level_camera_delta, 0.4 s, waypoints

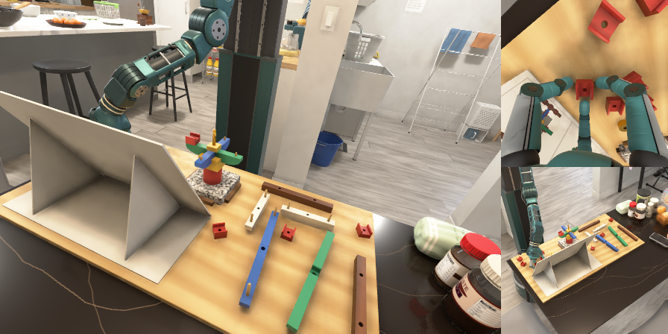R -343 415 621, 0 100 0, 99 0 15, 44, tips 0 -30 153, 26 15 152, -27 15 153. Base. Camera 444, 6 54 84, 99 -12 0

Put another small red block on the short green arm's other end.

R500501500500500500490t500505500i496498500m508496500
